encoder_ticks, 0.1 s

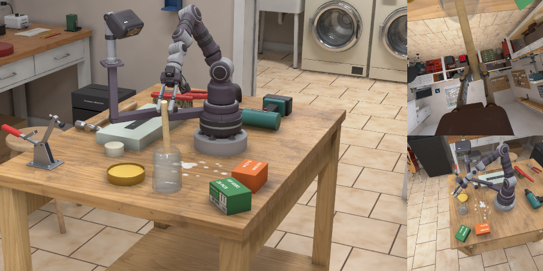R joints -58 -30 -94 114 13 9 -29, 255 -259 1081, 68 -41 -61, 51 86 0, 16. Camera 1873 -749 1629, -88 32 -35, 34 94 1
1383,1712,974,3345,2201,2153,1715,16

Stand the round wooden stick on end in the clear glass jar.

1305,1618,865,3444,2208,1980,1658,0
